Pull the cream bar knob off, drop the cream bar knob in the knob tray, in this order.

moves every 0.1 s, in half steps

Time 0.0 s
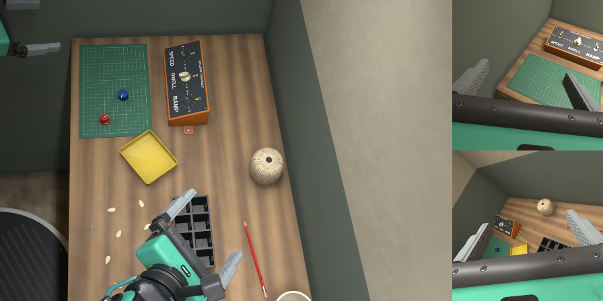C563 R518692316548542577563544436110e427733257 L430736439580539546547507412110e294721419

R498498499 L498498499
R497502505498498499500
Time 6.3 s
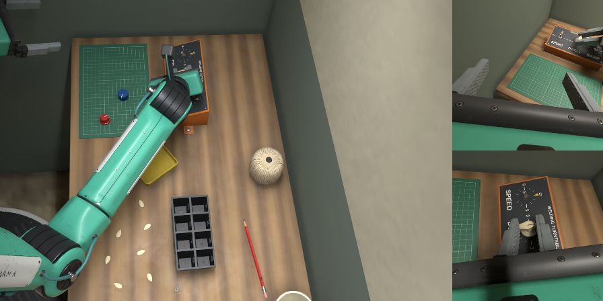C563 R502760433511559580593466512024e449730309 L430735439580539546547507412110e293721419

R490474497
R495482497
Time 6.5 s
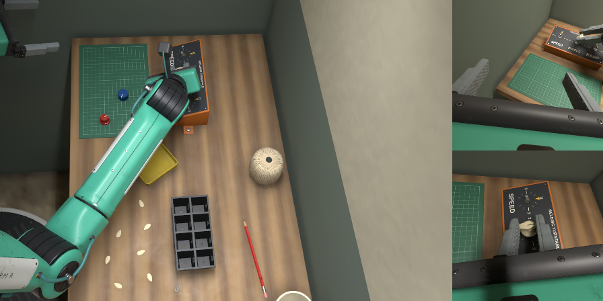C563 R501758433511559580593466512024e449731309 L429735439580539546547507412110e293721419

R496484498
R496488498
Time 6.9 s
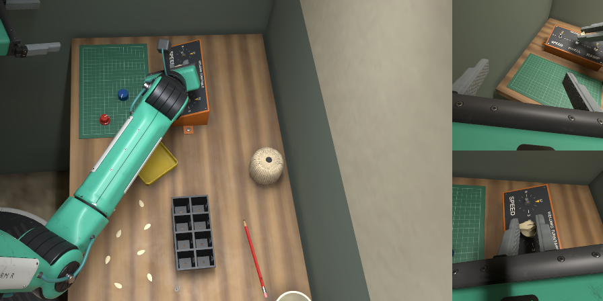C563 R501756433511559580593466512024e449731309 L430736439580539546547507412110e293721419

hold
hold
R498498487501502503500
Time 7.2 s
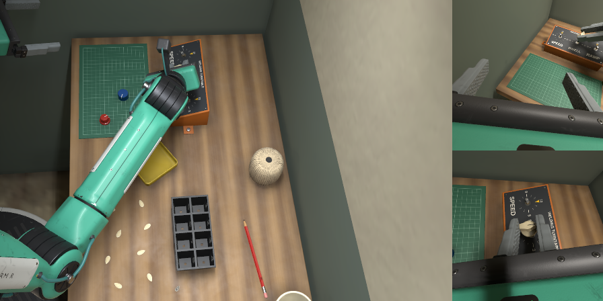C563 R500756433511559580593466512024e449731309 L430736439580539546547507412110e293721419

R492498473500504504500
R487498454501508507500
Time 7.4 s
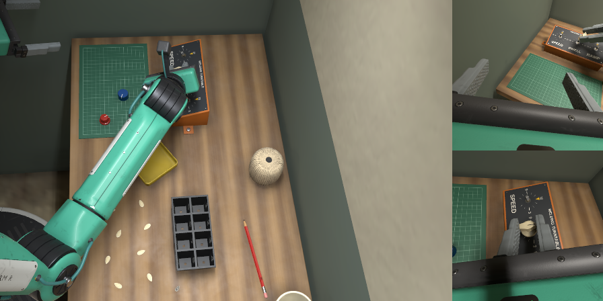C563 R500756431511559580594468511024e448732306 L430736439580539546547507412110e293721419

R483498436500510512500e464518457
R477500417500514516500
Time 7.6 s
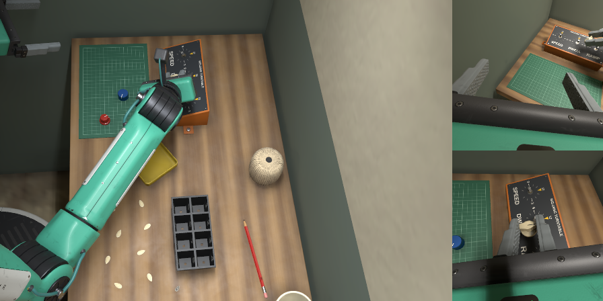C563 R498755424512559580596472507024e444734302 L430736439580539546547507412110e293721419

R475502404499516518500
R473502400501518519500
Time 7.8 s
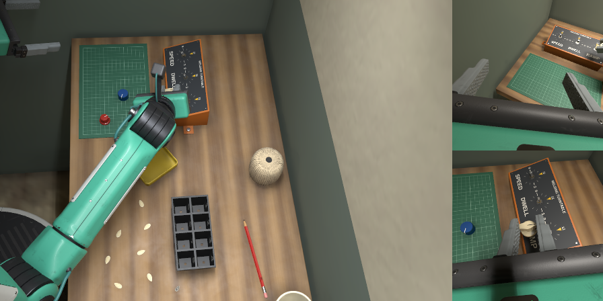C563 R496756417512560579597477503024e438736294 L430736439580539546547507412110e293721419

R473502400501518519500
R473510400501518519500
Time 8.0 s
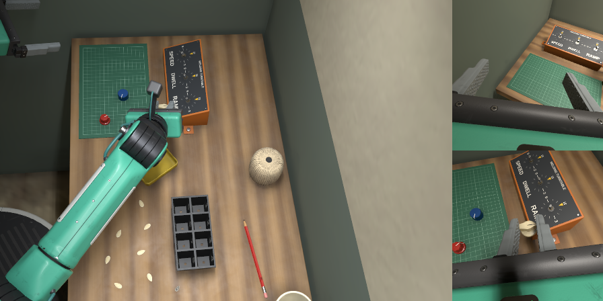C563 R493756403514561578599485494024e432737286 L430736439580539546547507412110e293721419

R473520403501518519500e435504435
R477540417499518518500
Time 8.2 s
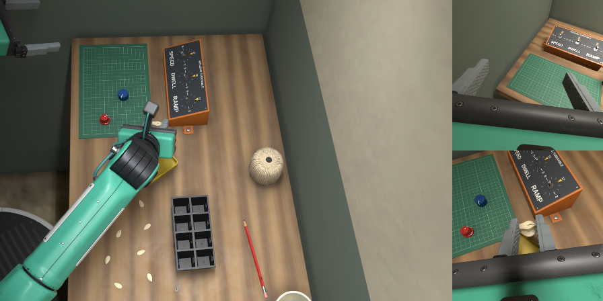C563 R490758393515562577599492487024e425738278 L430736439580539546547507412110e293721419

R481556435500516516500
R489560462500510509500
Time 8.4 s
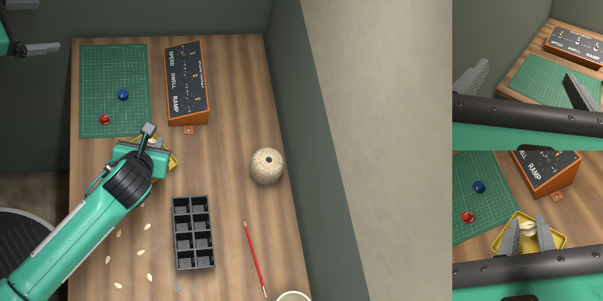C563 R488762387515563576598497483024e420737273 L430736439580539546547507412110e294721419

R495554484
R500540496
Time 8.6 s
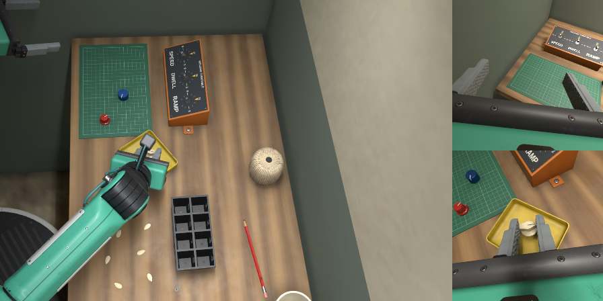C563 R487770384516563576598500480024e418737272 L430736439580539546547507412110e294721419

R500526500500500500500
R498512499
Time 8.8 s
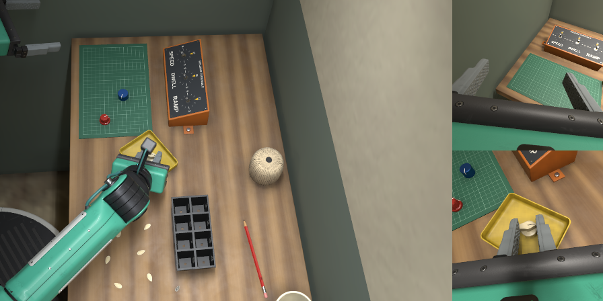C563 R487773384516563576598500480024e418737272 L430736439580539546547507412110e294721419

hold
hold
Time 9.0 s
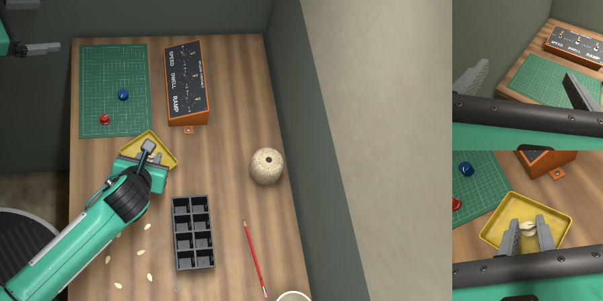C563 R487774384516563576598500480024e418737272 L430736439580539546547507412110e294721419

hold
R498498499500500500515
R498498499500500500514
hold
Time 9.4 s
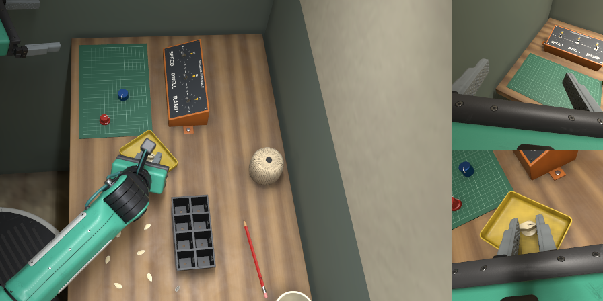C563 R487774384516563576598500480024e418737272 L430736439580539546547507412110e294721419

hold
hold
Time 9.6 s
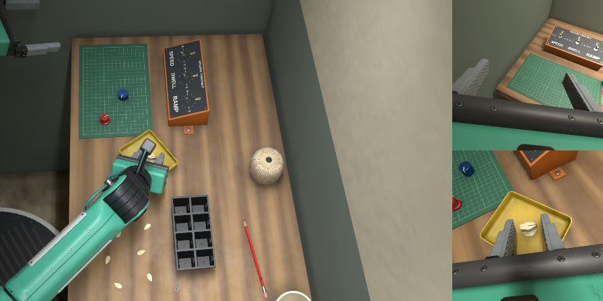C563 R487774384516563576598500480038e418737272 L430736439580539546547507412110e294721419

hold
R499492497
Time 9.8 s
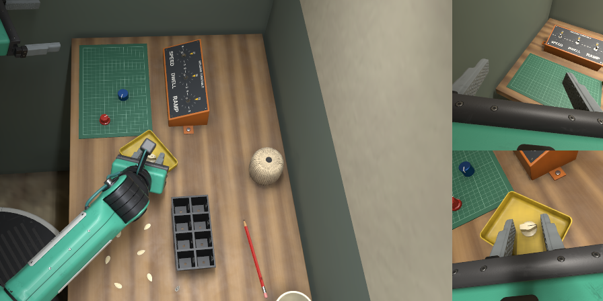C563 R487774384516563576598500480038e418737272 L430736439580539546547507412110e294721419

R498484495
R498470487
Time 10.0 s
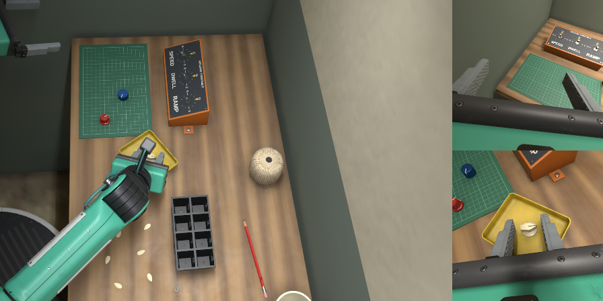C563 R487772383516563576598500480038e418737271 L430736439580539546547507412110e294721419

R496452482
R493434476e494498485
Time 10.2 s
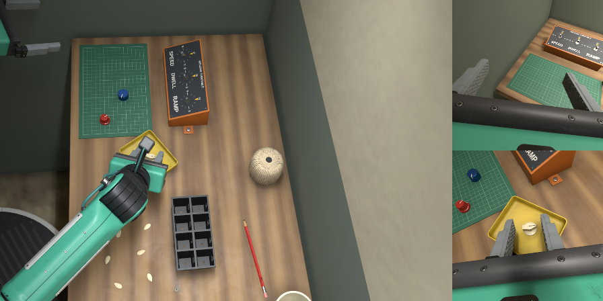C563 R487766381516563576598500480038e418737270 L430736439580539546547507412110e294721419

R492422468e493496480
R493422464e497494476
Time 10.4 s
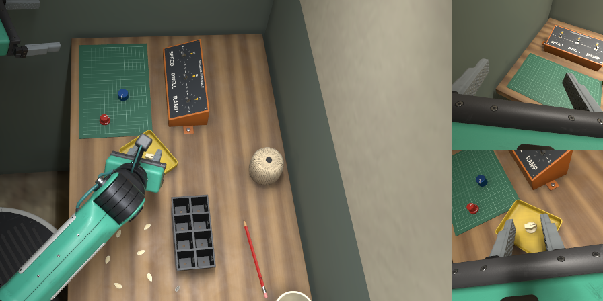C563 R486757378516563576598500479038e417737268 L430736439580539546547507412110e294721419

R492432466e502494476
R494448474
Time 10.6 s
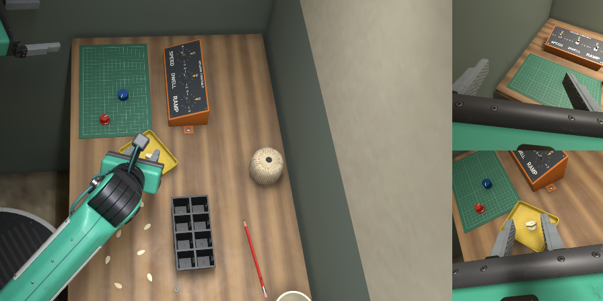C563 R485750374516563576598500479038e417736265 L430736439580539546547507412110e294721419

R496464482
R497480489
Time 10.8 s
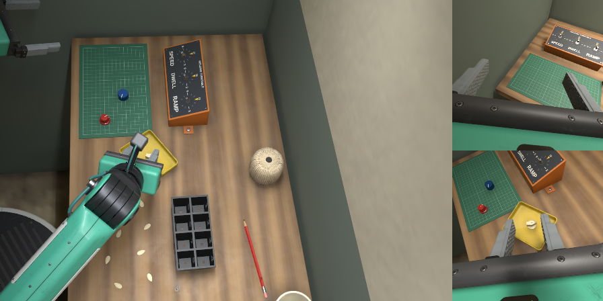C563 R485747373516563576598500480038e417736264 L430736439580539546547507412110e294721419

hold
R498496499
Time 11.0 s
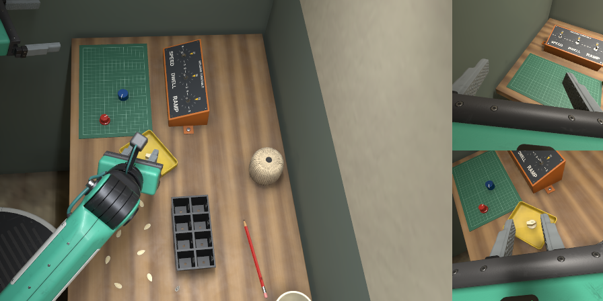C563 R485747372516563576598500480038e417735263 L430736439580539546547507412110e294721419

hold
hold
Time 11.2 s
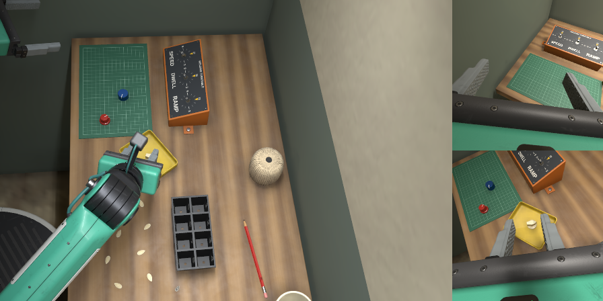C563 R485747372516563576598500480038e418735263 L430736439580539546547507412110e294721419

hold
hold
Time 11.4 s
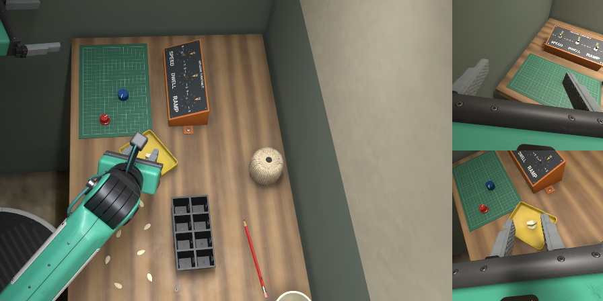C563 R485747372516563576598500480038e418735263 L430736439580539546547507412110e294721419

hold
hold
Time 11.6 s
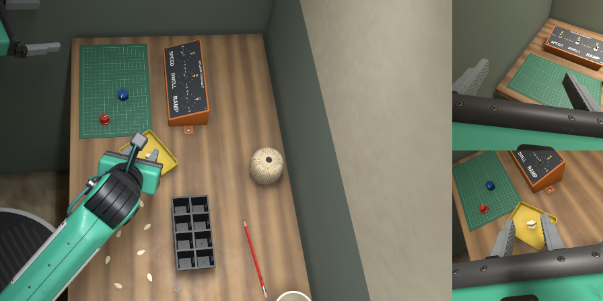C563 R485747372516563576598500480038e418735263 L430736439580539546547507412110e294721419

done
